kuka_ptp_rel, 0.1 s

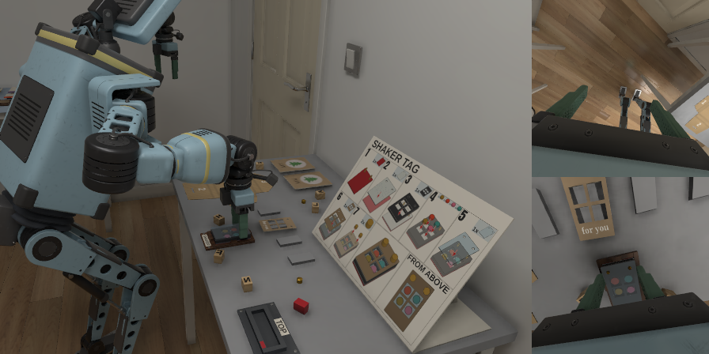R joints 118 131 -99 134 82 -79 29, 188 -536 32, 2 -2 -100, -41 -91 1, 56. L joints 152 49 -99 106 -66 98 -122, 467 243 256, 0 0 -100, 0 -100 0, 110. Torso joints 357. Base. Camera -419 -1244 622, 63 64 -43, 72 -69 4

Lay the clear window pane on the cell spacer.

R: PTP_REL {A1 -0.01, A2 0.04, A3 0.01, A4 0.08, A5 -0.01, A6 0.01, A7 0.01}
R: GRIP(70.6)
